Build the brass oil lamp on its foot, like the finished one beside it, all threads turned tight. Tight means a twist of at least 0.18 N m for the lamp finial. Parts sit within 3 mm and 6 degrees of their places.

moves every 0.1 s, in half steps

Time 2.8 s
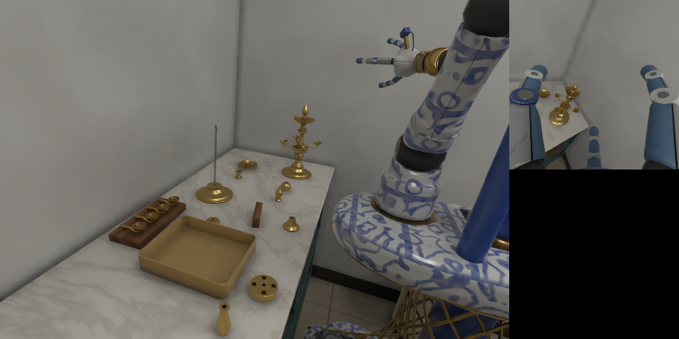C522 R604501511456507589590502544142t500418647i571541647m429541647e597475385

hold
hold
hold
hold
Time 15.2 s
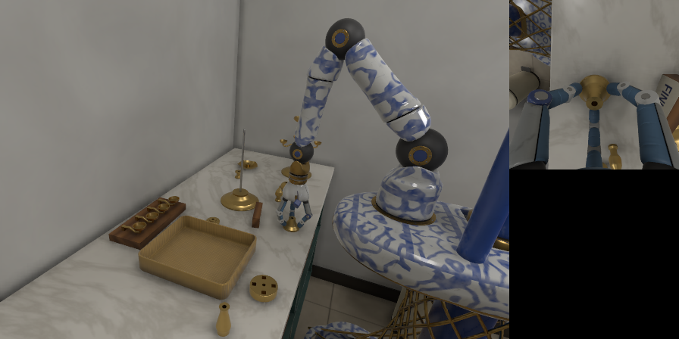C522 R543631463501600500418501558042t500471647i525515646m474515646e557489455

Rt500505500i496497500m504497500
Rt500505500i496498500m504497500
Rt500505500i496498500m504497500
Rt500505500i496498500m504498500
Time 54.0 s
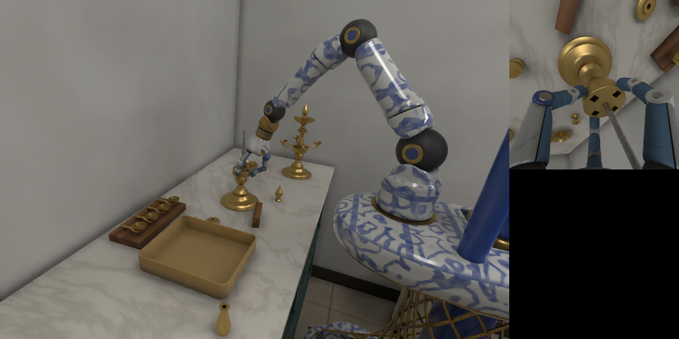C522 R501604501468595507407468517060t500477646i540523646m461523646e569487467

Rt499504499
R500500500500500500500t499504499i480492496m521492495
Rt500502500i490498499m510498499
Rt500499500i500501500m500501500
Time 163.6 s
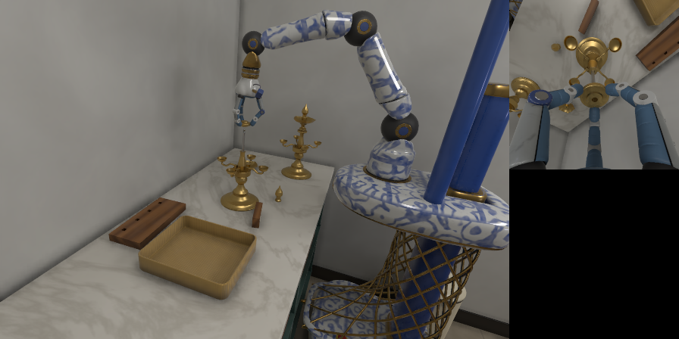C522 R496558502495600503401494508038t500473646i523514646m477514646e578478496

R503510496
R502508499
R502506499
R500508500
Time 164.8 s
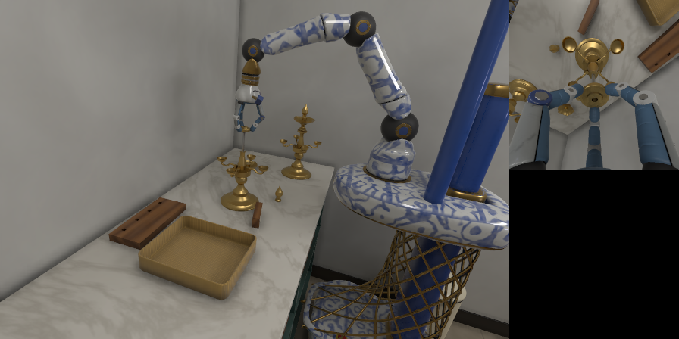C522 R496563502495600503401494508038t500473646i523514646m477514646e577479496

R500548500
R499556498
R499556498
R502550499
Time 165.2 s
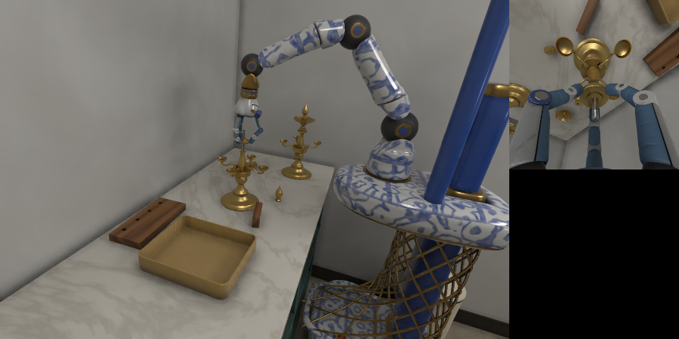C522 R496575502495600503401495508038t500473646i523514646m477514646e574481497

R502536499
R502526499
R499518498t500524489m531481480
R499514498
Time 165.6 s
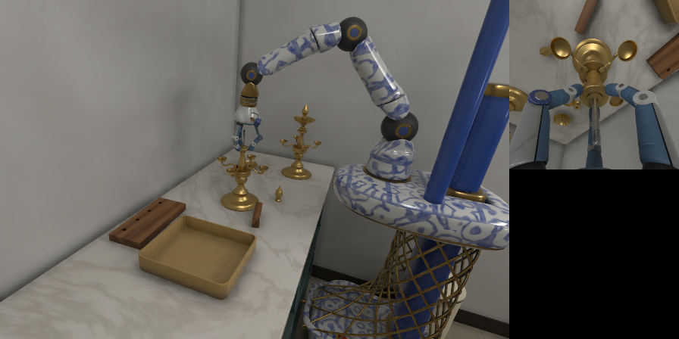C522 R496580502495600503401494508038t500473646i523514646m477514646e572483497

hold
R502500499
hold
hold
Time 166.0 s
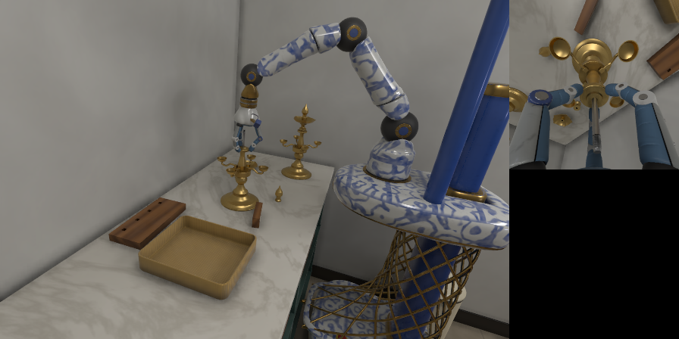C522 R496581502495600503401494508038t500473646i523514646m477514646e572483497

R502500499t500513495i483489492m517490492
Rt500499500i499500500m501500500
Ri501500500m499500500
Rt500499500i501500500m499500500
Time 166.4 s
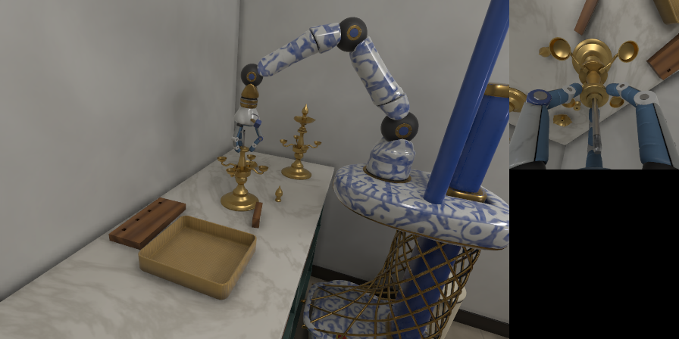C522 R496581502495600503401494508042t500471646i524515647m474515647e572483497

Rt500498500i502500500m499500500
Rt500497500i502501500m499501500
R500498500t500491500i509504499m493504499
Ri508504500m491505499
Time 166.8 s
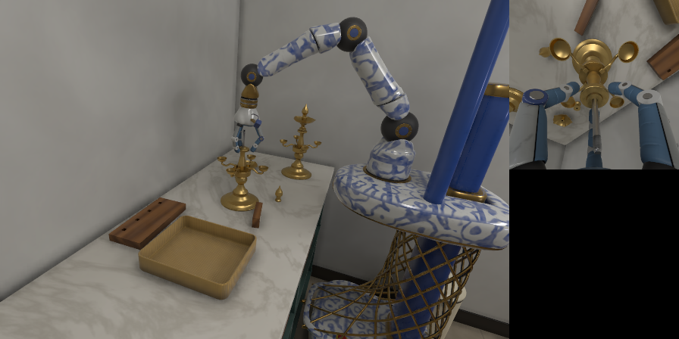C522 R496581502495600503401494508054t500465646i530518646m470517646e572483497

Rm494504500
Rm498501500
hold
hold
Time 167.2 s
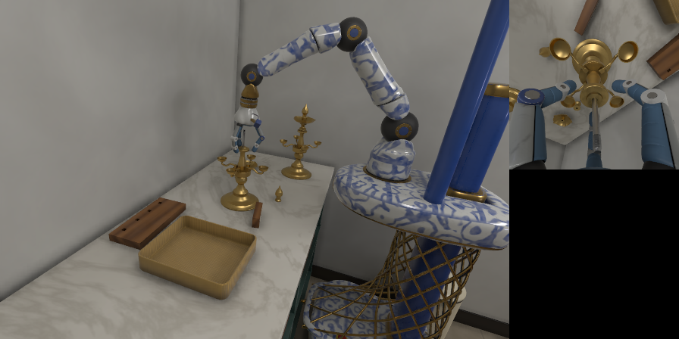C522 R496581502495600503401494508062t500461646i533519647m466520646e572483497

R500482500
R500460500
R500436500
R500424500
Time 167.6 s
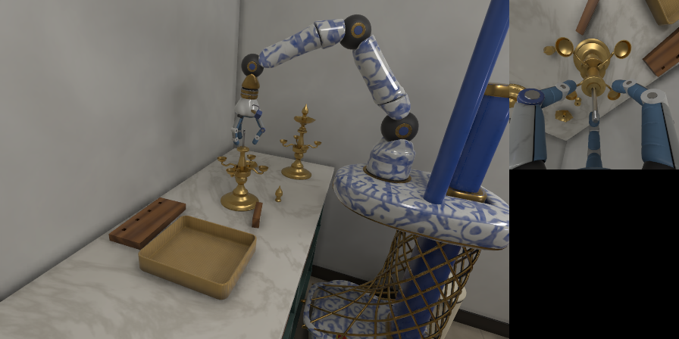C522 R496571502494600503401494508062t500461646i533520647m466520646e574481497

R500426500
R501438502t500502500i498498500m502499500
R497458504t500504500i496497500m504498500
R497478506501500502500
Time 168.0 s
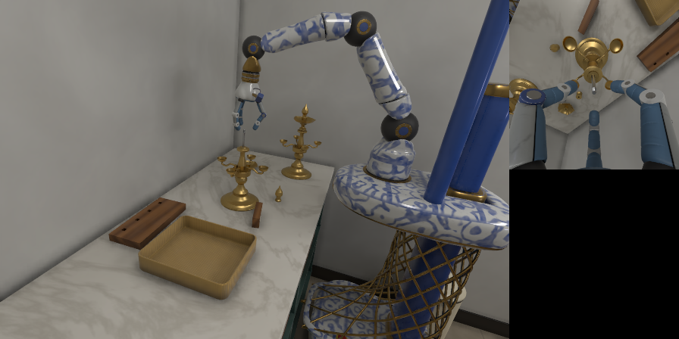C522 R495560502494600503401494508056t500464646i531518647m469518646e578478496

R494504517501504506500t500504500i496498500m504498500
R488526532501506511500t500504500i497498500m504498500
R487548551502506515500t500501500i497499499m502499500
R484562566502508520500t500509498i487493496m512493496
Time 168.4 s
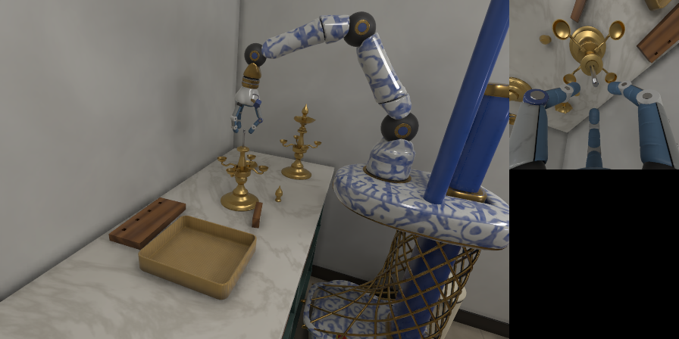C522 R493567510486599504402485512047t500468646i527515646m473516646e578479498

R488570578501508522500t500501500i497499500m502499500
R492576584501508522500t500508498i491494497m509494497
R497578589499506519500t500497501i506503502m495502502
R500576591498506517500
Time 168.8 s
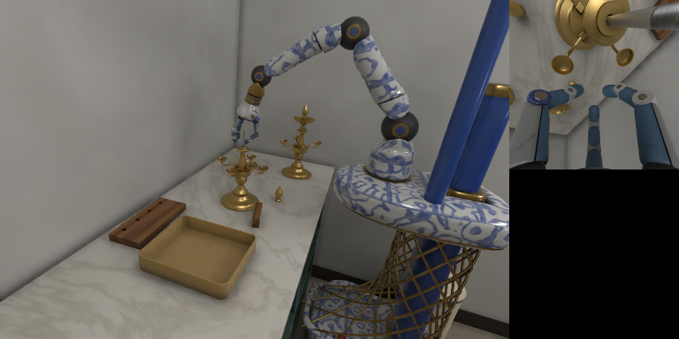C522 R491582528473596505406472517037t500472645i522513645m477513645e576481505

R506576593499504514500
R510576593500504512500t500498501
R513578589499506510500
R514580584499508507500
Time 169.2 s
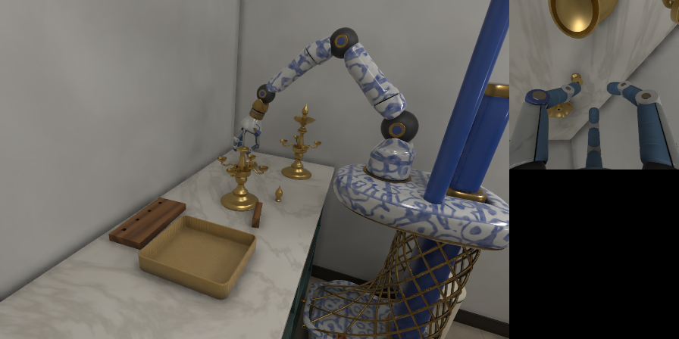C522 R493599547466594505409465522046t500469647i527515646m473515646e573488519

R512580571500510504500
R508578555502512503500
R502572536504514503500
R497560520505514502500
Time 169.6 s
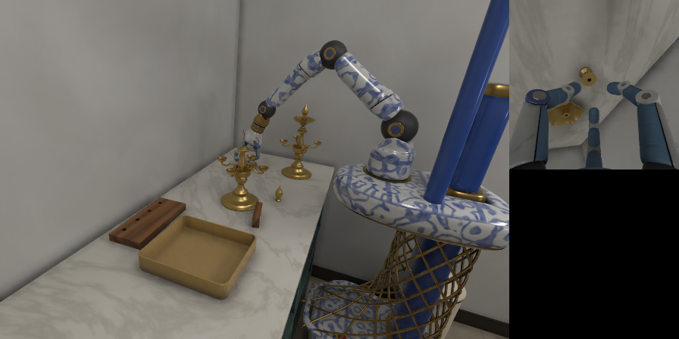C522 R494614558465593510412463529046t500469647i527515646m473515646e569498527

R494544506504510500500
R496530500
R497514499
hold
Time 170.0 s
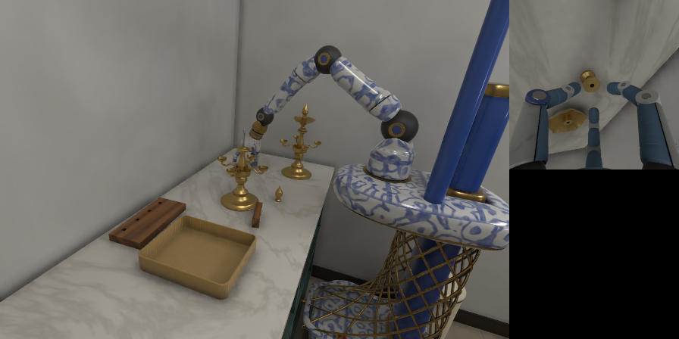C522 R493620558465593512412463531046t500469647i527515646m473515646e564502526

R500500500
hold
R500502500
R497516502
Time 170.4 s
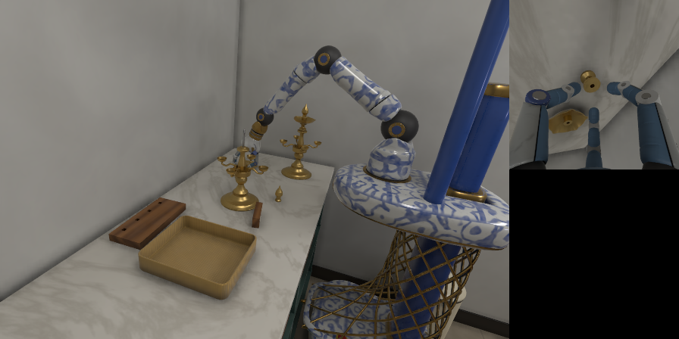C522 R493620558465593512412463531046t500469647i527515646m473515646e564502526

R493530504501502502500
R493538504
R494538501
R494530501
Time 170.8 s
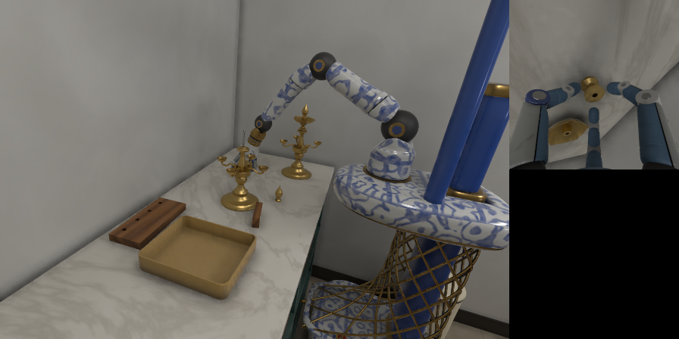C522 R491628559465593513413462532046t500469647i527515646m473515646e561508528

R494520501
R498510501
hold
hold
